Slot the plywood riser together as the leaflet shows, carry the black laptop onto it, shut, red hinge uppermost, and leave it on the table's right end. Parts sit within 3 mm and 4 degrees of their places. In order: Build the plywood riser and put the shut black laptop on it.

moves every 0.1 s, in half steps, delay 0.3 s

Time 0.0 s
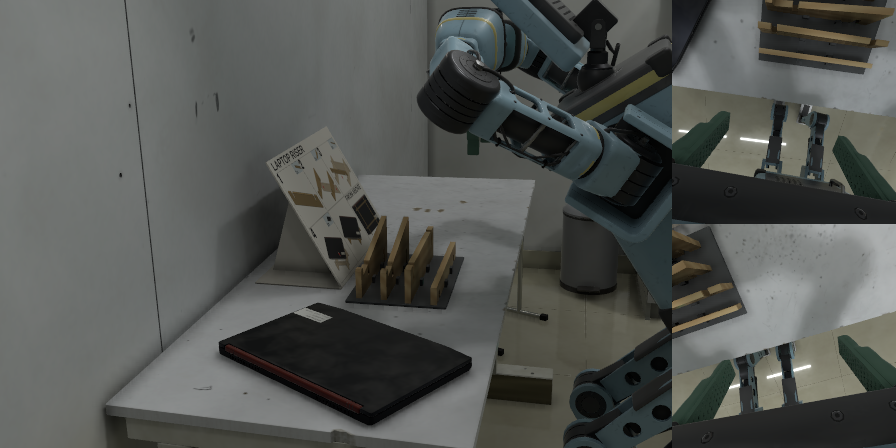C517 R578590700501600500535499594110e623549761 L564576622499600500536500593110e543541551

hold
B497499506
B491495520
B483490538
B477486552
B474484559
B474484558
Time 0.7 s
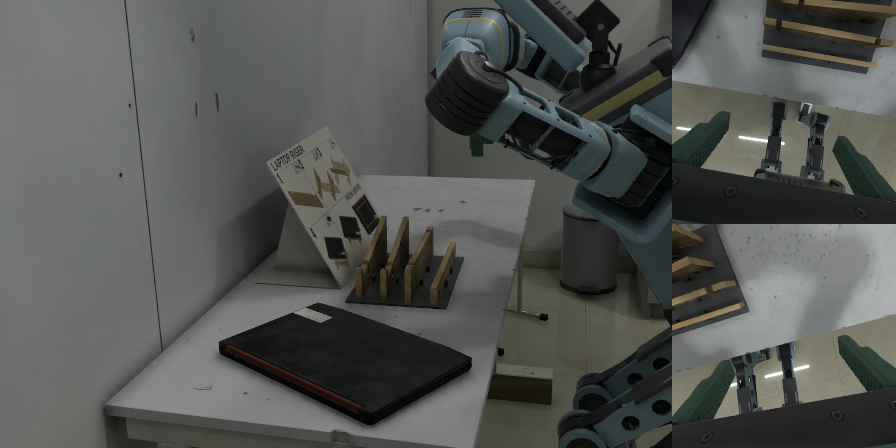C517 R577591696501600500530499595110e619549760 L568577617499600500530500595110e552541545

B478487549
B485492533
B494497514
hold
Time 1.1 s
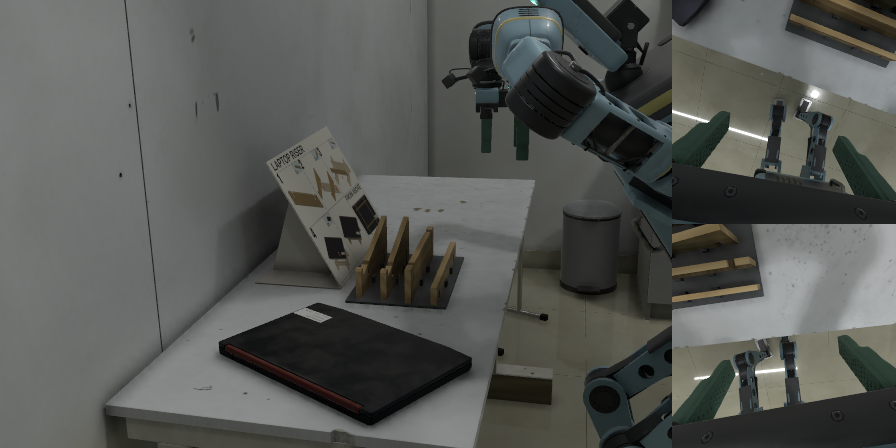C517 R580590685501600500514499599110e610549755 L584576606499600500514500599110e579541532

hold
hold
hold
hold
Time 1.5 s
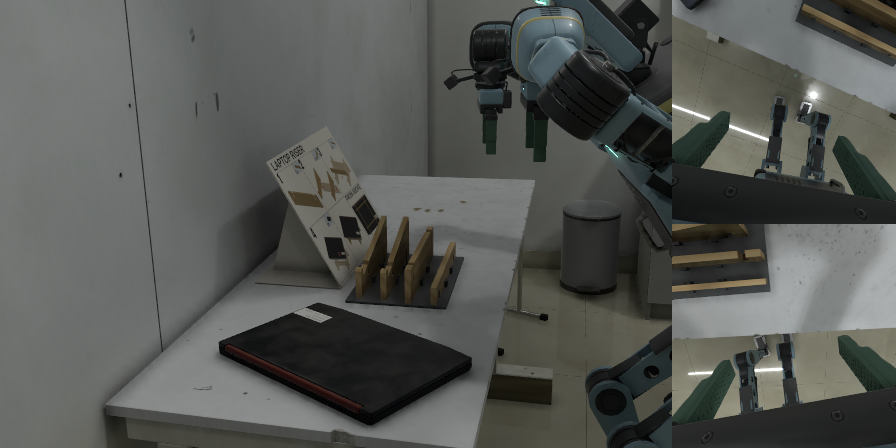C517 R580591684501600500511499599110e608549754 L585577604499600500512500599110e583541530

hold
hold
R495504495500508500497
R487510490500518500491
